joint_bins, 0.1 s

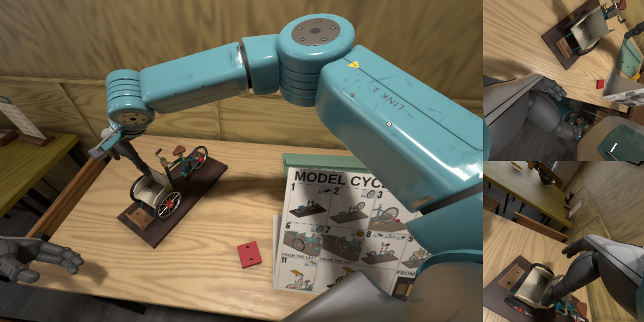R joints 108 7 -106 81 73 -52 53, 568 63 219, -1 -1 -100, 86 51 -1, 95, tips 15 -8 124, 24 101 126, 6 102 126. L joints 79 63 -86 91 131 -79 48, 386 221 187, -71 -69 -14, -39 21 90, 69, tips 15 -5 124, 24 -88 125, 7 -89 125. Torso joints 286. Base. Head -26 47. Camera 149 -35 581, 62 -30 -73, -43 -90 0

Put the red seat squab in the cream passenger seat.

129 128 127 128 129 129 128 252 128 128 128 128 128 128 128 128 128 128 123 126 132 125 134 120 182 128 128 128 128 128 128 128 128 128 128 128 128 128 128 128
